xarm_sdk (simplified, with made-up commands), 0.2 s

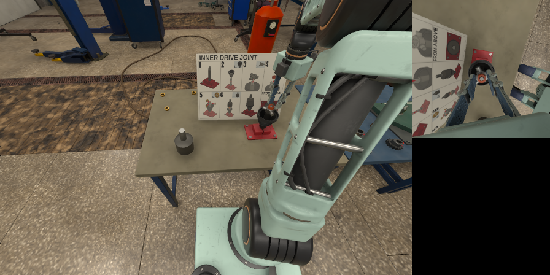R 484 -152 195, -1 -2 -100, -89 -46 2, 31. Base. Head 0 53. Camera -5 135 589, 61 0 -79, 0 -100 0
arm.set_servo_cartesian([484.3, -152.1, 194.6, 179.0, -0.7, -62.6])
arm.set_gripper_position(189)
base.move(0.0, 0.0, 0.0)
head.move(0.0, 52.6)

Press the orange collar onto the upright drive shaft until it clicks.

arm.set_servo_cartesian([484.5, -152.1, 198.0, 178.9, -0.7, -62.6])
